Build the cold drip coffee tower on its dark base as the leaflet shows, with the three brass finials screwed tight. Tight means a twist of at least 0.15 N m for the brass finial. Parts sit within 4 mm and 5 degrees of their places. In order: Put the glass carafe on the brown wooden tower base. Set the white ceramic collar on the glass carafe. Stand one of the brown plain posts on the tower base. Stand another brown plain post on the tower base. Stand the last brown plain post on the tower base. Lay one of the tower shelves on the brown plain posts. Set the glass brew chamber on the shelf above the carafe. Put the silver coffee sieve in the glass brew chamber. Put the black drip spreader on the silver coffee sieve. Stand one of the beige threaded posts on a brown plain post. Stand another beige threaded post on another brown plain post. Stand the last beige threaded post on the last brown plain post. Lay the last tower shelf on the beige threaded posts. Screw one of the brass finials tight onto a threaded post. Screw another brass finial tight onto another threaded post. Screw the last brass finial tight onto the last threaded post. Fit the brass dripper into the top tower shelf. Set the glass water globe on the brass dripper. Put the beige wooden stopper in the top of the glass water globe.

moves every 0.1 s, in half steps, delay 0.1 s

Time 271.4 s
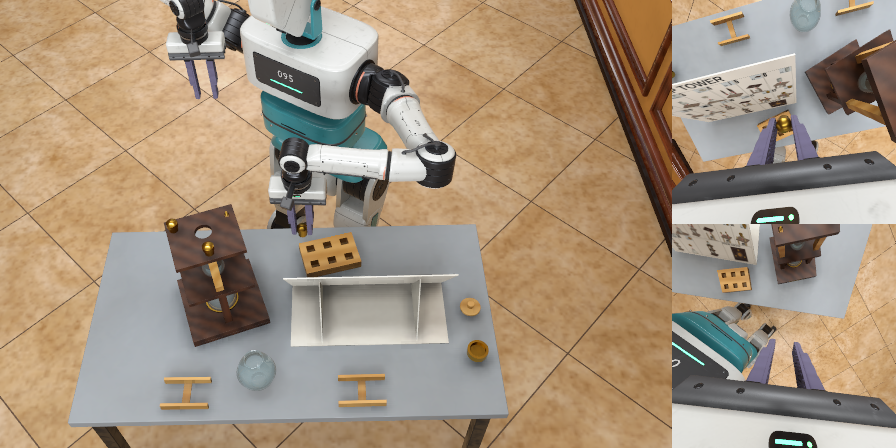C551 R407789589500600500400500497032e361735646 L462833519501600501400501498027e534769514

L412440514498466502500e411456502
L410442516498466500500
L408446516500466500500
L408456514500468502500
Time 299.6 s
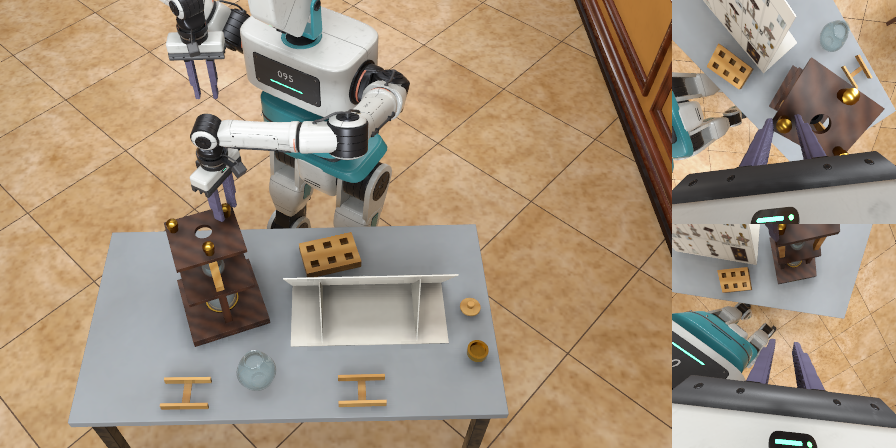C551 R407789589500600500400500497032e360735646 L420826526500600500453500412040e495757521

hold
hold
L500500500500500500460
hold
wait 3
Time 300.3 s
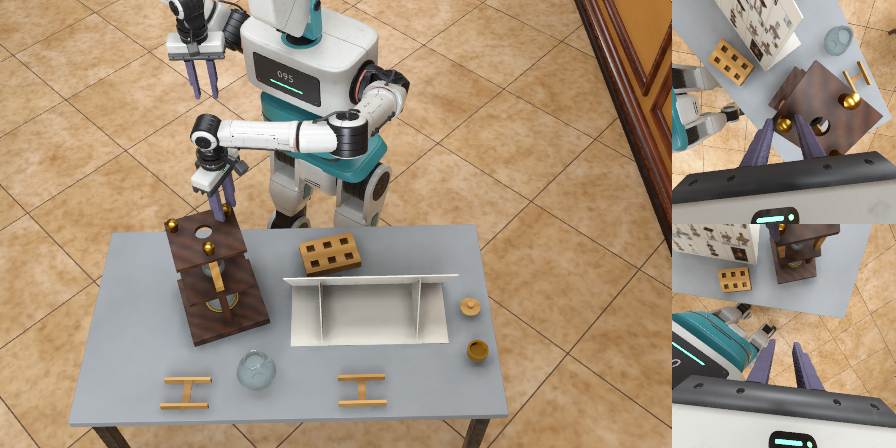C551 R407789589500600500400500497032e360735646 L420826526500600500457500410040e495757521

hold
hold
hold
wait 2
L500502500500496500500
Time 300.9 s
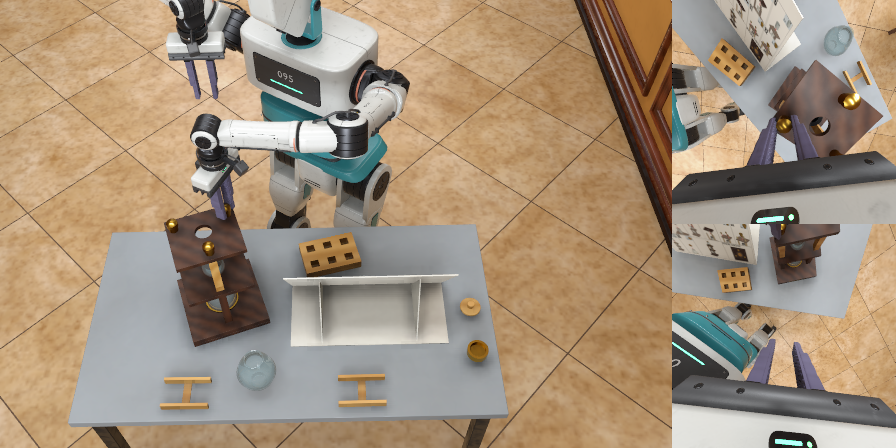C551 R407789589500600500400500497032e360735646 L420826526500600500457500410027e495757521

L500502500500494500500
L500506500500496500500
L500508500500506500500
L500510500500542500500
